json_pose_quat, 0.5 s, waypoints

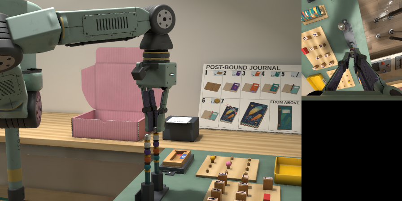R 628 -32 170, 0 0 -100, -96 30 0, 11. Camera 898 -979 369, -28 95 -14, 96 29 0
{"arm": {"position": [0.628, -0.032, 0.170], "rotation": [0.000, -0.593, 0.805, -0.001], "gripper": 0.011}}

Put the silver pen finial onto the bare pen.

{"arm": {"position": [0.628, -0.032, 0.171], "rotation": [0.000, -0.590, 0.807, -0.001], "gripper": 0.026}}
